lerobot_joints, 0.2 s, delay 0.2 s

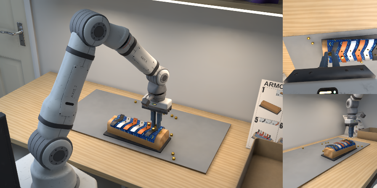R joints 13 20 116 0 44 -23, 507 -106 120, 0 -1 -100, -18 98 -1, 12. Torso joints 449. Camera -480 -768 896, 71 53 -47, 61 -80 1
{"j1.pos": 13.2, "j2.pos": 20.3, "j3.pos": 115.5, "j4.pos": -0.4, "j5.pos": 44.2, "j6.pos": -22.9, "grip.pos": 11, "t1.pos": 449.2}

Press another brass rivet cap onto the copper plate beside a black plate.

{"j1.pos": 7.7, "j2.pos": 19.8, "j3.pos": 117.3, "j4.pos": 0.1, "j5.pos": 42.9, "j6.pos": -17.9, "grip.pos": 0, "t1.pos": 449.3}
